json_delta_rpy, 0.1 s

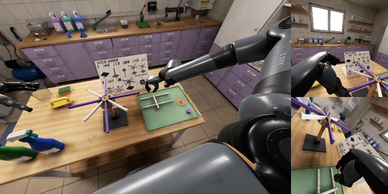R 544 -224 204, 1 0 -100, 68 74 1, 16, tips 17 31 123, 25 63 125, 6 63 125, -13 40 66. L 539 333 378, 7 -69 -72, -99 7 -16, 96, tips 17 13 122, 29 -106 123, 6 -107 125, -18 -107 121. Base. Head -20 52. Camera 121 -26 716, 58 -21 -78, -34 -94 0

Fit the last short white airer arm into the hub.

{"right": {"position": {"x": 1.2, "y": -4.3, "z": -9.6}, "rotation": {"roll": -0.1, "pitch": 0.3, "yaw": 3.6}, "grip": 0.17}}
